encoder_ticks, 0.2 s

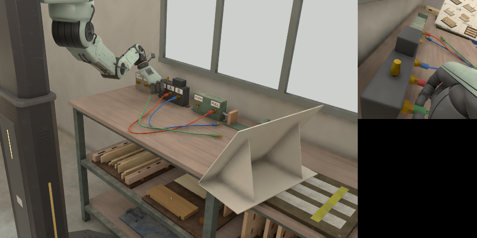R joints -33 52 45 -37 -109 130, 712 250 40, 27 -1 -96, -17 -99 -3, 0, tips 20 41 128, 24 68 131, 8 54 75, -14 52 67. Torso joints 585. Base. Camera -524 -1091 694, 66 63 -40, 70 -71 5
1668,2638,2556,1629,807,3527,0,20,41,128,24,68,131,8,54,75,-14,52,67,585,0,0,2048

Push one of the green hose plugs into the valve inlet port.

1668,2639,2556,1629,806,3525,0,20,42,127,24,68,131,8,54,76,-14,51,67,585,0,0,2048
